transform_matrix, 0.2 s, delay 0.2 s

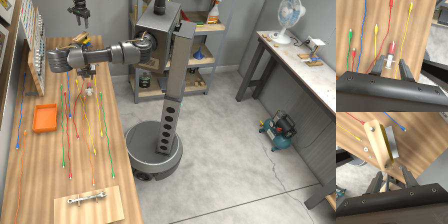R 633 -211 1095, 1 0 -100, 97 -23 1, 54. L 438 166 963, 16 -30 -94, -89 -46 0, 40. Base. Camera -222 1304 2050, 7 -68 -73, -97 -22 12
right matrix: 0.226 0.974 0.006 0.633 0.974 -0.226 0.000 -0.211 0.001 0.006 -1.000 1.095; gripper: 0.054
left matrix: 0.431 -0.889 0.157 0.438 -0.837 -0.459 -0.299 0.166 0.337 -0.002 -0.941 0.963; gripper: 0.040
base: 0.000 0.000 0.000

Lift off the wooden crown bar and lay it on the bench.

right matrix: 0.178 0.984 0.006 0.625 0.984 -0.178 -0.005 -0.150 -0.004 0.006 -1.000 1.101
left matrix: 0.431 -0.889 0.157 0.438 -0.837 -0.459 -0.299 0.166 0.338 -0.002 -0.941 0.963
